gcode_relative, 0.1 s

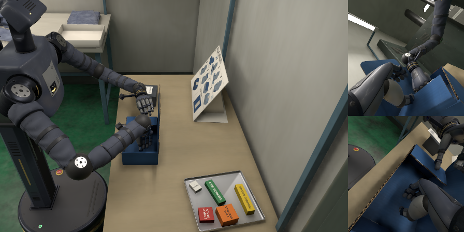R 496 -110 801, 1 -22 -98, -1 98 -22, 27, tips 15 25 124, 21 66 125, 4 69 125, -12 68 121, -27 71 109. L 510 -7 912, 26 -81 -52, 0 54 -84, 50, tips 15 -16 124, 21 -81 125, 4 -82 126, -12 -82 122, -28 -84 109. Base. Camera 574 -1066 1780, 6 78 -63, 100 -4 4

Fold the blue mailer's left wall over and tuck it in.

T1 G91 G1 X0.0 Y0.0 Z0.0 A0.0 B0.0 C0.0 S43.7
T1 M100 (index) -0.1 1.3 -0.7
T2 G91 G1 X0.2 Y19.7 Z8.0 A1.6 B0.1 C0.0 S54.1
